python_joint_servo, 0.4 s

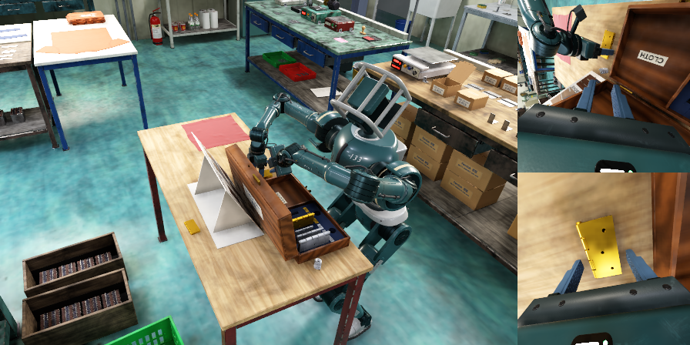R joints 97 82 -101 128 -91 87 -131, 332 -330 17, -1 1 -100, 6 100 0, 77. L joints 121 19 -104 107 128 -34 76, 369 -130 200, 0 -71 -70, 0 70 -71, 30. Torso joints 285. Base. Camera 965 970 1066, -36 -73 -58, -90 43 2
right.servo_j([1.698, 1.432, -1.763, 2.238, -1.589, 1.510, -2.281])
right.gripper.move(0.077)
left.servo_j([2.118, 0.324, -1.816, 1.864, 2.232, -0.599, 1.321])
left.gripper.move(0.030)
torso.move(0.285)
base.move(0.000, 0.000, 0.000)

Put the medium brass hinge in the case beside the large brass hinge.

right.servo_j([1.688, 1.430, -1.769, 2.238, -1.601, 1.498, -2.279])
right.gripper.move(0.037)
